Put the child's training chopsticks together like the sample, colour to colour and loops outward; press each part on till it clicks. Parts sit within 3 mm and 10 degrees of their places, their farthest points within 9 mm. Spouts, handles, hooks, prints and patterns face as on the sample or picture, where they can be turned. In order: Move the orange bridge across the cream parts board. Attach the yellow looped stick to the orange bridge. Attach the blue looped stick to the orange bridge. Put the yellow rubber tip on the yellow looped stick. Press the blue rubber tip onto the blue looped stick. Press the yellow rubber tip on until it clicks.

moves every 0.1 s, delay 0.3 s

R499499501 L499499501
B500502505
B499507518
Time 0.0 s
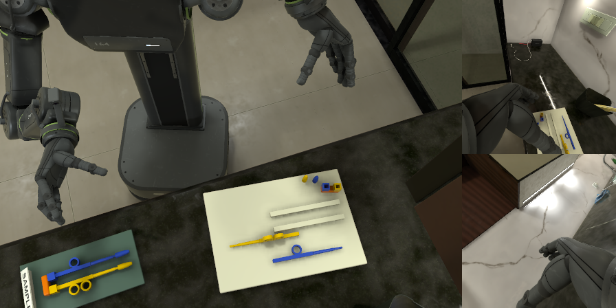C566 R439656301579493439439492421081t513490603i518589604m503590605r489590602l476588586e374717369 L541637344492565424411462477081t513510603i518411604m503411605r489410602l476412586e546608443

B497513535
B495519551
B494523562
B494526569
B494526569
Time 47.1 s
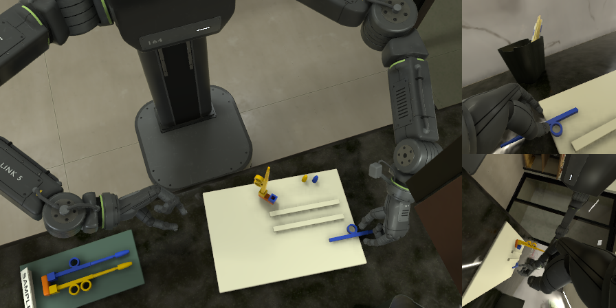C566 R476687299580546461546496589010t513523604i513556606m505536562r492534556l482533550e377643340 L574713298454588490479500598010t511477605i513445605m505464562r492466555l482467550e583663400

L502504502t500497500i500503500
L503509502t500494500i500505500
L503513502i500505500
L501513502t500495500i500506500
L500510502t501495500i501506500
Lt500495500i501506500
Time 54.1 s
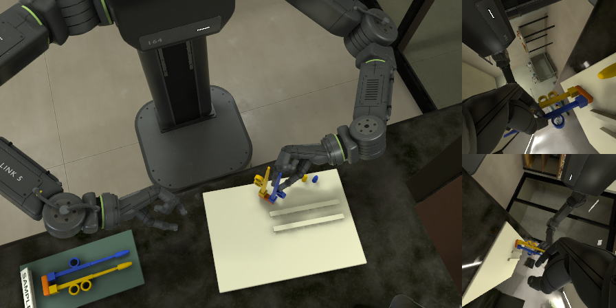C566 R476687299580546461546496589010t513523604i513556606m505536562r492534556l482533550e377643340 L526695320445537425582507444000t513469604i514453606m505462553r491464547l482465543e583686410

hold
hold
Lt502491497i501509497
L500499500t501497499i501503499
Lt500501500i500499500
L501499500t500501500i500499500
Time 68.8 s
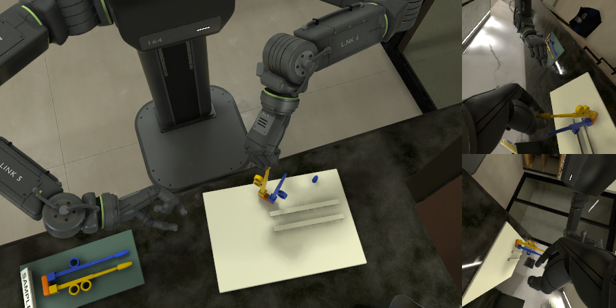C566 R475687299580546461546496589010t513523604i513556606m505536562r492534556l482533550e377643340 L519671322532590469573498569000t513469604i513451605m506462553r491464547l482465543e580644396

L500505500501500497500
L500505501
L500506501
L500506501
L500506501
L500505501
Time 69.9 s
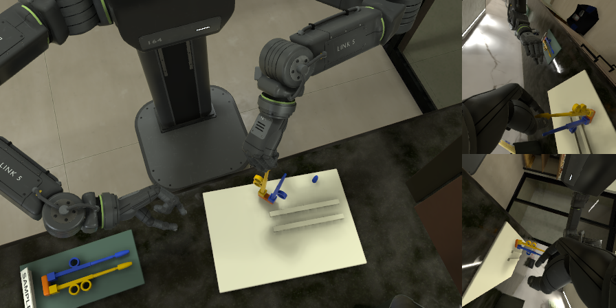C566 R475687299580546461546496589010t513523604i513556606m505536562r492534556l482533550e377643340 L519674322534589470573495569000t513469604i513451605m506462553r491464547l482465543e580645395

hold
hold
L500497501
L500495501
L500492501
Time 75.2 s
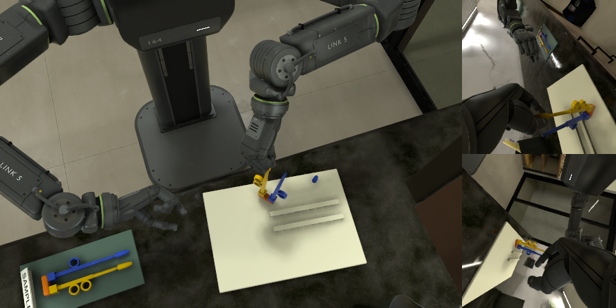C566 R475687299580546461546496589010t513523604i513556606m505536562r492534556l482533550e377643340 L519676322542585467572491569000t512469604i516451605m506462553r491464547l482465543e578642395

L501502501499500501500
L501502501497500503500
L502501502495500505500
L503501502494500506500
L503501503495500506500
L502501502
hold
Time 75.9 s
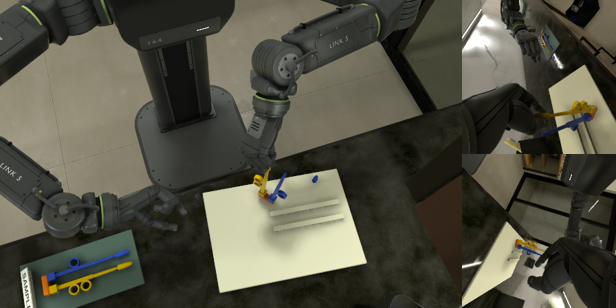C566 R475687299580546461546496589010t513523604i513556606m505536562r492534556l482533550e377643340 L519675322539585464572496569000t513468604i516451605m506462553r491464547l482465543e579642396

L500501501t506485494
hold
hold
hold
L500500501t503492498i499509497
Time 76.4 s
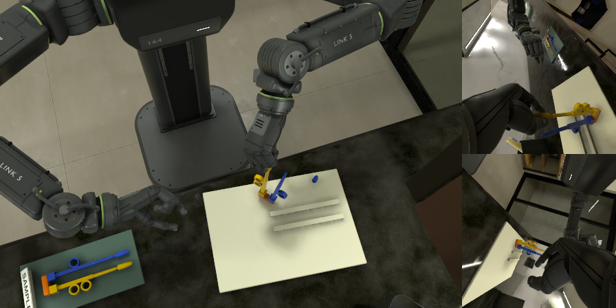C566 R475687299580546461546496589010t513523604i513556606m505536562r492534556l482533550e377643340 L519675322536585461572501569000t513468604i516451605m506462553r491464547l482465543e581644398

L500499501t499500500i500501500
Lt500501500i500499500
L500498501t501501500i501499500
L499490502t501502500i500498500
L500481502t501502500i501498500
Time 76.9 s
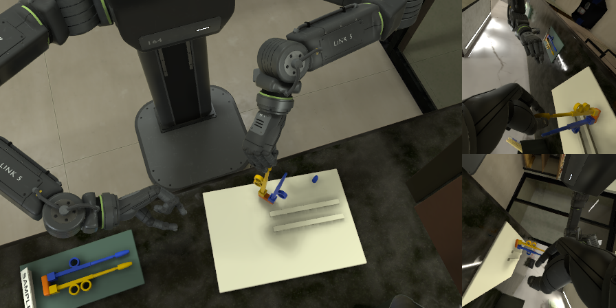C566 R475687299580546461546496589010t513523604i513556606m505536562r492534556l482533550e377643340 L519675322536585462572501569002t512470604i515450606m506462553r491464547l482465543e581644398

L509477491500502500500t500510500i499491500m500501504r500502502l500501502
L521479476500504500500t500511500i499491500m500502506r500501503l500501503
L537490459501506501500i498493500m500501507r500502506l501502504e500503499
L549503450502508501500i498497500m500500505r500500504l500501502
L557521460502510501500m500500504r500500502l501502503
L558536480502512501500r500500502
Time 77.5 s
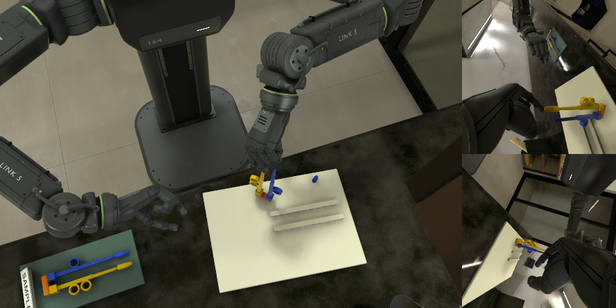C566 R475687299580546461546496589010t513523604i513556606m505536562r492534556l482533550e377643340 L520670321536585461573501569010t513475604i516444606m506463554r491465548l482465544e581642398

L550548512501512501500l501501502
L539553539501511501500
L527553556501509501500r500500502
L519552561502507501500l500499501
L514549554502506501500e516517550
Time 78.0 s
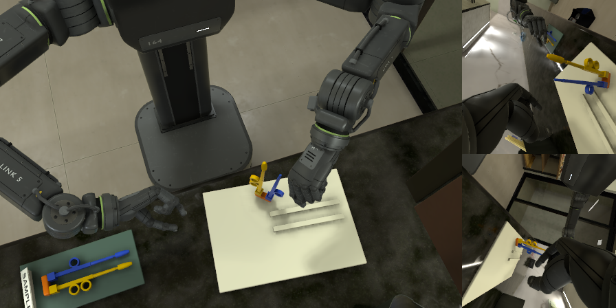C566 R475687299580546461546496589010t513523604i513556606m505536562r492534556l482533550e377643340 L541678308528587460582500558018t513482604i513439606m506464562r492466554l482468549e584650401

L510547543e510513539
L506541527501503500500
L503535513501502500500
L501523505
hold
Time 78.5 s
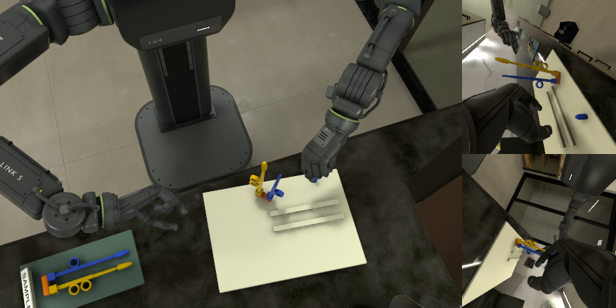C566 R476687299580546461546496589010t513523604i513556606m505536562r492534556l482533550e377643340 L549696326524588458587500550018t513482604i513439606m506464562r492466555l482467550e592659422

L500504501
hold
hold
L499508501t500497500i500504500
L499516502t500495500i500506500
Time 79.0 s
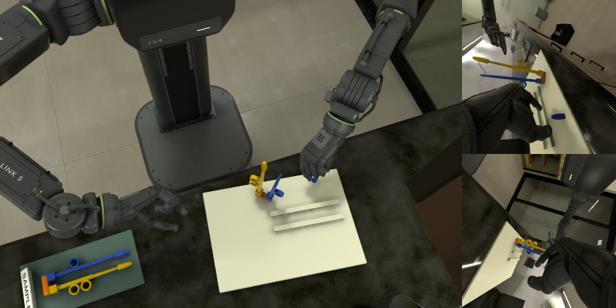C566 R476687299580546461546496589010t513523604i513556606m505536562r492534556l482533550e377643340 L550707331523588458588500548018t513482604i513439606m506464562r492466555l482467550e593661425

L499522502
L500521502t500496500i500506500
L499517501t500496500i500506500
L500511501i500506500
L499506501t499496500i500507500
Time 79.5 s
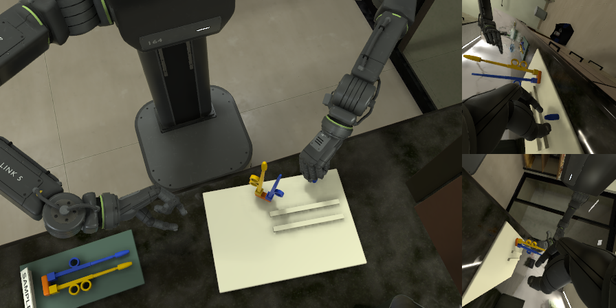C566 R476687299580546461546496589010t513523604i513556606m505536562r492534556l482533550e377643340 L550711331523588459588500548011t513478604i513445606m506464562r492466555l482467550e593663425

Lt500496500i501507500
Lt500496500i501507499
L500500501t500499500i501504499
Lt500494498i501507497m500500499r500500499l500500499
Lt501490497i501509497m500500497r500500497l500500498
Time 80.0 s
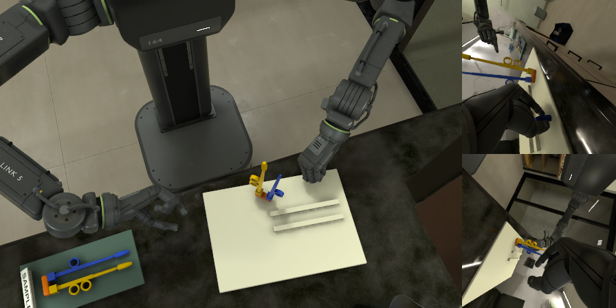C566 R476687299580546461546496589010t513523604i513556606m505536562r492534556l482533550e377643340 L550715331523588459588500548003t513474605i513453606m506464562r492466555l482467550e593664425

Ll501500498
Li502509497m500500497l501500498
L499498501m500500497r500500498l501500498
L499491501r500500498
L498481500500499500500i501509497m500500497r500500498l500500498
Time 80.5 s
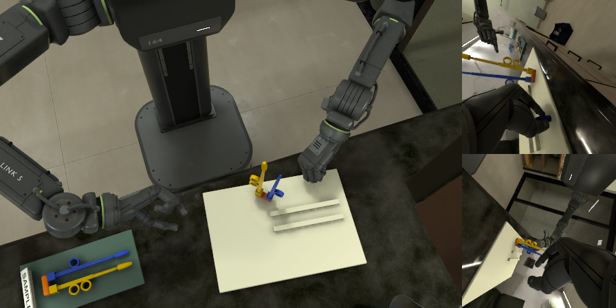C566 R476687299580546461546496589010t513523604i513556606m505536562r492534556l482533550e377643340 L550715331523588459588500548002t512473604i514454606m506464559r492466553l482467548e593664425

L493465498500496500500
L486451495500492500500t502491498m500500498r500500498l500500498
Re501501499 L477438491500488500500e496478479
L470431488500485500500e492473469
L465427486500482500500t502491497m500499499r500499498l500499499e488469461
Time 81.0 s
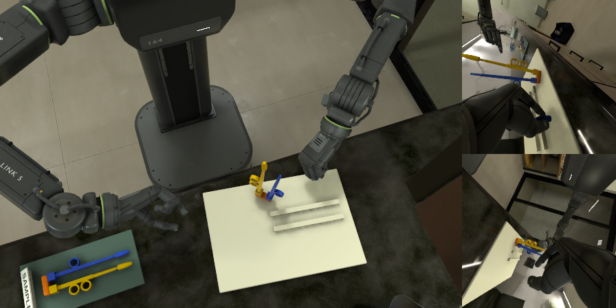C566 R476687299580546461546496589010t513523604i513556606m505536562r492534556l482533550e377643340 L549711331523588459587500549002t512473604i514454606m506464556r492466551l482467546e593663425

L461427485500480500500e483466455
L458430484500478500500t502492498i501508497e477464450
L456437483500477500500t501495499i500505498m500500501r500499500e470461447
L457448482499477500500m500500502r500500501l500500501e465456451
L462462482499479500500r500500502l500500502e464453460
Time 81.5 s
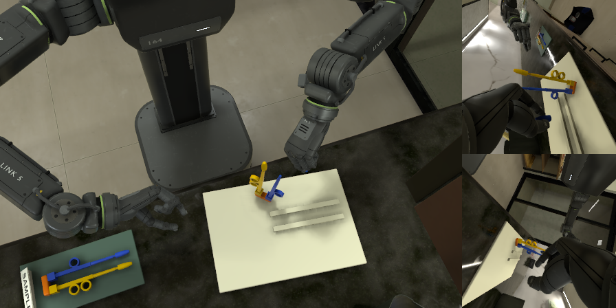C566 R476687299580546461546496589010t513523604i513556606m505536562r492534556l482533550e377643340 L539686326531588465576500565002t513473604i514454606m506463554r492465548l482466544e590653413

L476482486499484500500m500500502e473462476
L490500490e485478489
L500507495e495493497
L503507498
hold
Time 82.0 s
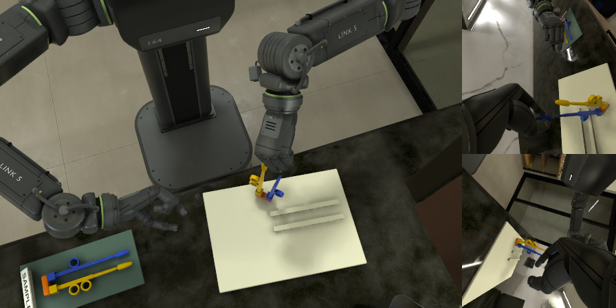C566 R475687299580546461546496589010t513523604i513556606m505536562r492534556l482533550e377643340 L524667319540588476553499584002t513473605i514454606m506463556r492465550l482466545e578637396

hold
hold
hold
hold
L500501500504500499500
L500503499508501498500e491492492
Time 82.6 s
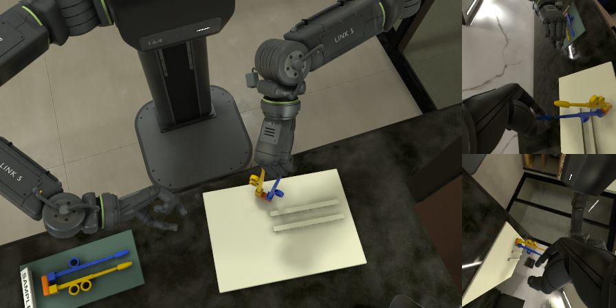C566 R475687299580546461546496589010t513523604i513556606m505536562r492534556l482533550e377644340 L524669317540588476552500586002t513473605i514454606m506463557r492465550l482466546e577635395

L499506498511501497500
L499507498510500497500e488487492
Le491492494
L500502500503500499500
hold
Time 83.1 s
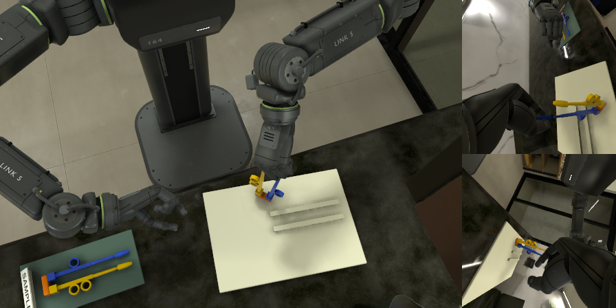C566 R475687299580546461546496589010t513523604i513556606m505536562r492534556l482533550e377643340 L524670317542589483552492585002t513473605i514454606m506463557r492465550l482466546e575633394

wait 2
L500500502
hold
L501501501501500500500t500494498r500500501
L501502501502500500500i501506498
L501504500
L500504501502500500500
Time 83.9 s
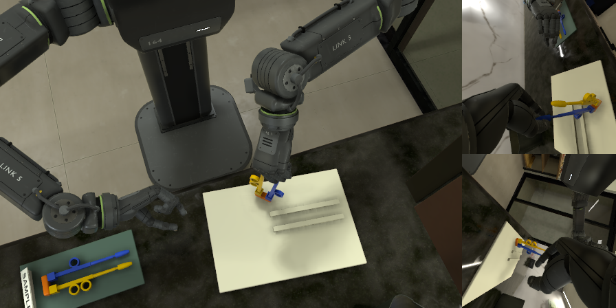C566 R475687299580546461546496589010t513523604i513556606m505536562r492534556l482533550e377644340 L524671317543589486552488585002t513473605i514454606m506463557r492465550l482466546e573631393

L500505501
L500504502
L499503503
L498502504
L498501505
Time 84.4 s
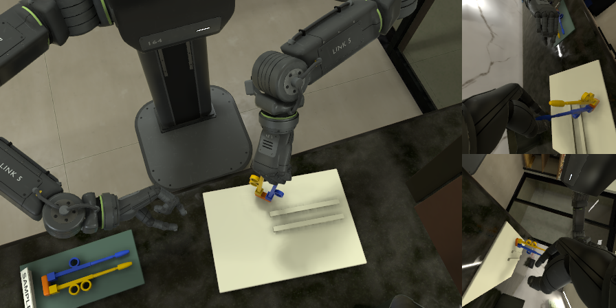C566 R475687299580546461546496589010t513523604i513556606m505536562r492534556l482533550e377644340 L524673317543590489552486584002t513473604i514454606m506463557r492465551l482466546e573632392

L497501505
L497501505
L497501505t501493498r500500499
Lt501492498i501508498m500500499
Lt501491497i501509497r500500498l500500499
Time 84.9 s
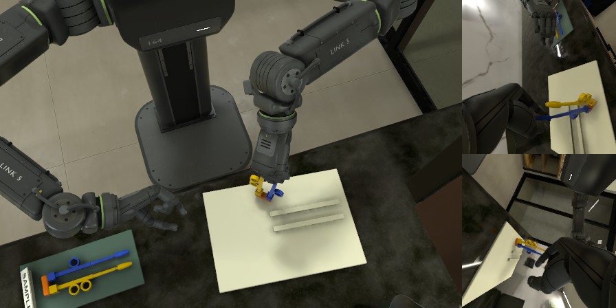C566 R475687299580546461546496589010t513523604i513556606m505536562r492534556l482533550e377644340 L523674318543590489552486584002t513473604i514454606m506463557r492465551l482466546e573632392

Lt502490497i502510496m500500498l500499498
Lt502489497i502511496m500500498r500499498
Lt502488497i502512496m500500498
Lr499499498l500500499
L500500501499500501500t503487496i502514495m500499499
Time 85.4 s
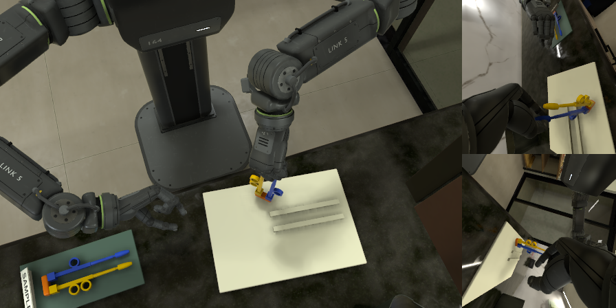C566 R475687299580546461546496589010t513523604i513556606m505536562r492534556l482533550e377644340 L523674319543590489552486584002t512473604i514454606m506463556r492465549l482466545e573632392

L500500502496500502500t503486495i503515494
L501500503492500504500
L501501504490500506500t503485495m500500499
L502501504489500506500
L501502503491500506500t506486495i497514493
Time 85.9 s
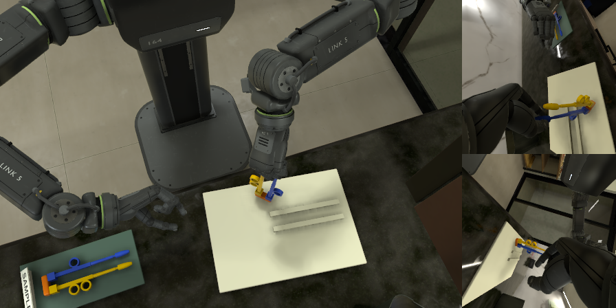C566 R475687299580546461546496589010t513523604i513556606m505536562r492534556l482533550e377644340 L522674319543590488552486584001t512472604i514455606m506462553r491464547l481465543e573632392

L501503502493500504500
L501504502t509489497i497512495
L500505501t510488496i498514494
L500506501t511487496
L500506501
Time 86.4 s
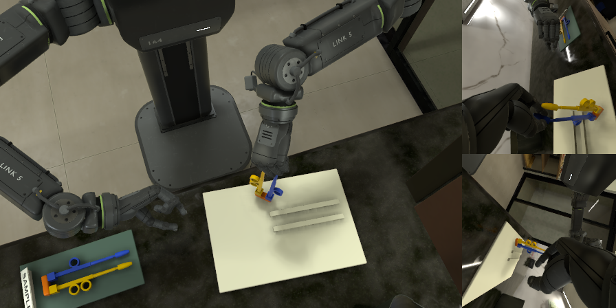C566 R475687299580546461546496589010t513523604i513556606m505536562r492534556l482533550e377644340 L523674319536590477552501585000t509470603i518456606m506462552r491464547l481465543e578635396

Li498515493
L501499501500500500500
hold
hold
hold
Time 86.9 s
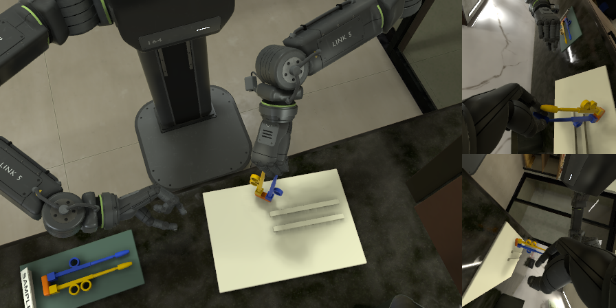C566 R475687299580546461546496589010t513523604i513556606m505536562r492534556l482533550e377644340 L522675319536590475552503585000t509469603i519457606m506462552r491464547l481465543e578636397

Li500514494
L500501501
L500499501
Li502513495
hold
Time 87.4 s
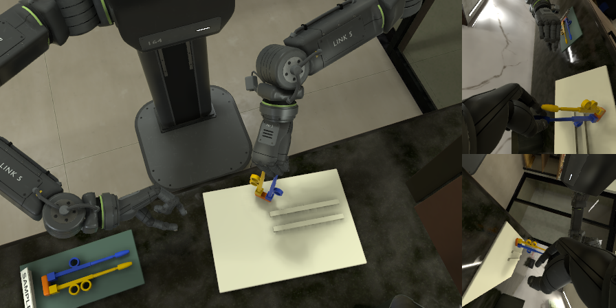C566 R475687299580546461546496589010t513523604i513556606m505536562r492534556l482533550e377644340 L523675319535590475552503585000t511471604i516456606m506462552r491464547l481465543e578636397

hold
Lt500487495
hold
hold
hold
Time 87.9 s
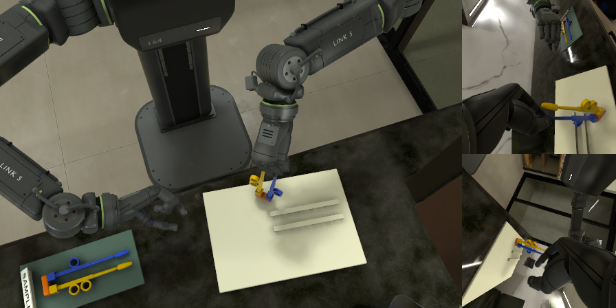C566 R475687299580546461546496589010t513523604i513556606m505536562r492534556l482533550e377644340 L523674319535590475552503585000t518471604i514455606m506462552r491464547l481465543e578636397

Lt499488496i503515494
Lt499492497i502510496
Lt500498499i500502499
Lt502501500i498499500
Lt502501500i499498500
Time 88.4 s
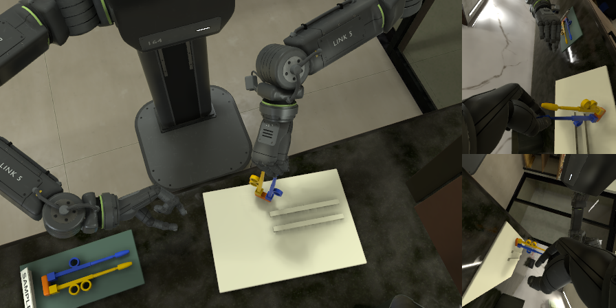C566 R475687299580546461546496589010t513523604i513556606m505536562r492534556l482533550e377644340 L523674319536590475552503585000t517471604i514455606m506462552r491464547l481465543e578636397

Lt502502500i499498500
Lt501502500i499498500
L500499501t499507500i498492499m500501502r500500501l500500501
Lt497506500i499492499m500502504r501503503l500501503
Lt496503500m500501506r500502505l500501502
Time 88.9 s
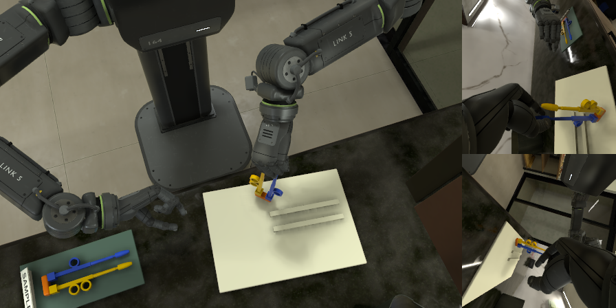C566 R475687299580546461546496589010t513523604i513556606m505536562r492534556l482533550e377644340 L522674319536590475552503585003t517473604i514453606m506462552r491464547l481465543e578636397

Lt497499500m500500504r500501503l501501504
Lm500500502r500500502
Lm499500502r500500502
Lt499499500
Lr500500502l500500501
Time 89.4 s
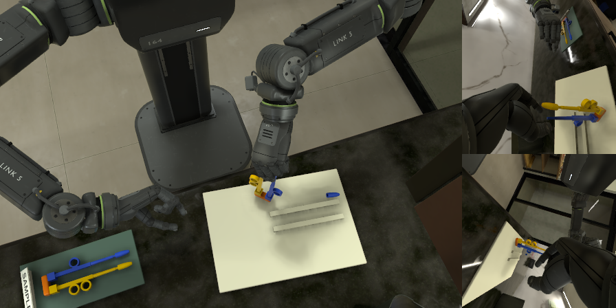C566 R475687299580546461546496589010t513523604i513556606m505536562r492534556l482533550e377644340 L522674319536590475552503585012t514478604i513444605m506464558r491466551l481466546e578636397

Lm500500502r500500502l500500501
Li500501500l500500501
Lm500500502r500500502l500500501
Lm500500502
hold
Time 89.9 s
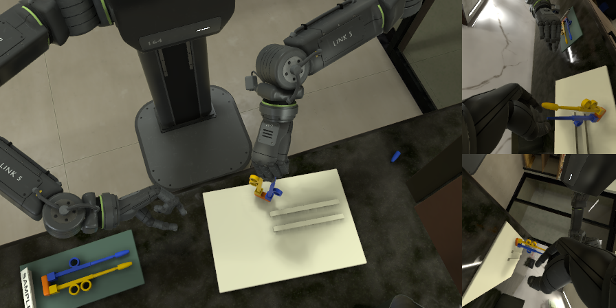C566 R475687299580546461546496589010t513523604i513556606m505536562r492534556l482533550e377644340 L522674319536590475552503585010t513477604i513444605m505464560r492466554l482467548e578636397

hold
hold
Lm500499500
hold
hold
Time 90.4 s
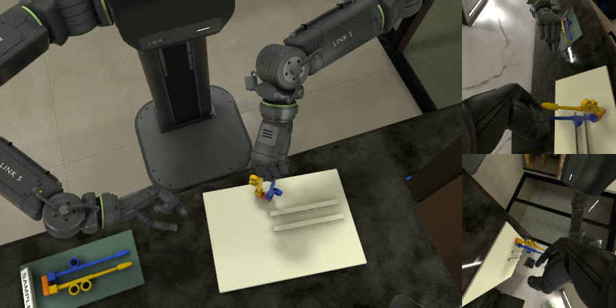C566 R475687299580546461546496589010t513523604i513556606m505536562r492534556l482533550e377644340 L522674319536590475552503585010t513477604i513444605m505464562r492466555l482467549e578636397

hold
hold
hold
hold
hold
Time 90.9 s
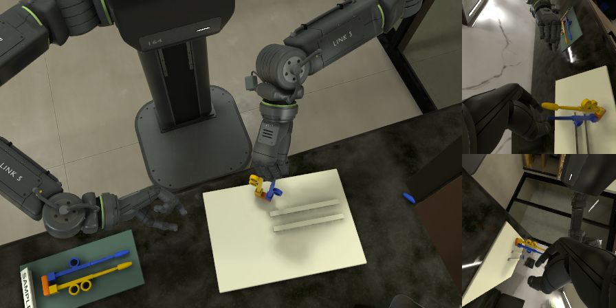C566 R475687299580546461546496589010t513523604i513556606m505536562r492534556l482533550e377644340 L522674319536590475552503585010t513477604i513444605m505463562r492466556l482467549e578636397

hold
hold
hold
hold
hold
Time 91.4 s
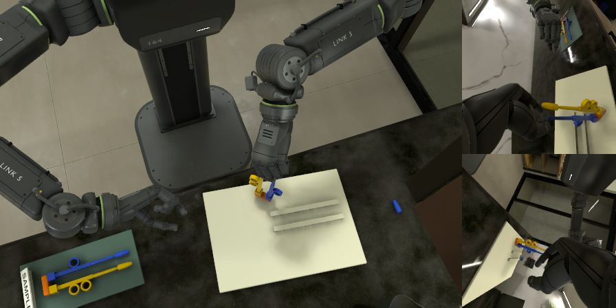C566 R475687299580546461546496589010t513523604i513556606m505536562r492534556l482533550e377644340 L522674319536590475552503585010t513477604i513444605m505463562r492466556l482467549e578636397

hold
hold
hold
hold
hold
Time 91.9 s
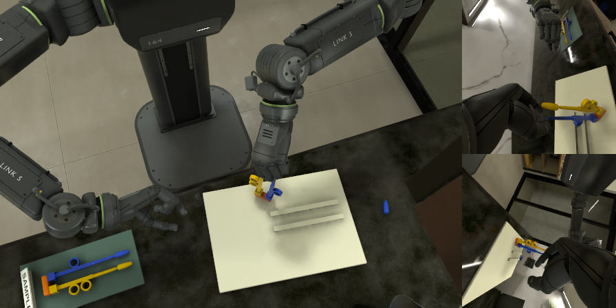C566 R475687299580546461546496589010t513523604i513556606m505536562r492534556l482533550e377644340 L522674319536590475552503585010t513477604i513444605m505463562r492466556l482467549e578636397

hold
hold
hold
hold
L500499502
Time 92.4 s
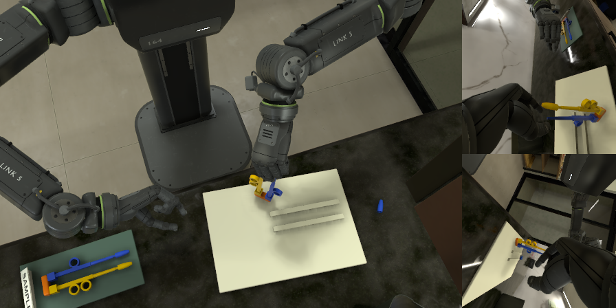C566 R475687299580546461546496589010t513523604i513556606m505536562r492534556l482533550e377644340 L522674319536590475552503585010t513477604i513444605m505463562r492466556l482467549e578636397

L500494502
L499488503
L498478503
L496471504
L496470504
